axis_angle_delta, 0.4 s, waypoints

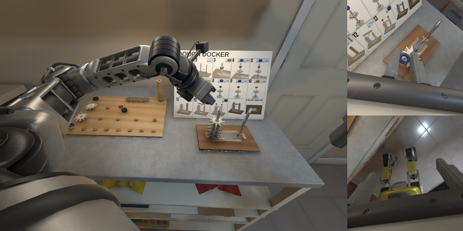R 319 -121 288, 0 0 -100, 0 -100 0, 110. L 465 162 184, 63 -31 -71, -44 -90 0, 20. Base. Head 35 40. Camera 110 49 412, 63 44 -64, 57 -82 0

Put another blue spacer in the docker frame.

right position: 0.0 0.0 0.0; rotation: 0.95 0.31 -0.03 0.1
left position: 1.7 -4.0 -0.9; rotation: 0.02 0.02 1.00 4.8; gripper: 1.2
base: 0.0 0.0 0.0
